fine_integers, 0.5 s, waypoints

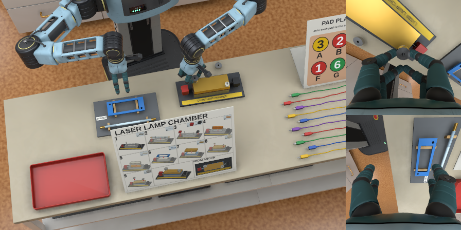R 348 -196 935, 1 0 -100, 98 -21 1, 112, tips 19 -66 131, 19 66 131, -19 66 131, -19 -66 131. L 428 60 891, 0 0 -100, 41 -91 0, 21, tips 18 18 131, 19 -19 131, -19 -6 127, -19 5 127. Base. Camera 1239 -310 2625, -36 13 -92, 36 93 -1
34790,-19647,93465,24363,19773,84,11170,1857,-6595,13112,1857,6587,13114,-1857,6577,13119,-1857,-6577,13118,42770,6020,89134,-30702,-6561,26,2118,1804,1816,13063,1857,-1922,13112,-1857,-588,12650,-1857,543,12662,0,0,0

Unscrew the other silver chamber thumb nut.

34793,-19657,93456,24362,19773,81,11170,1857,-6583,13117,1857,6567,13123,-1857,6567,13123,-1857,-6567,13123,44766,4933,89185,-20326,-23915,79,656,1826,163,12448,1757,578,12012,-1857,416,12066,-1857,-457,12116,7,10,3
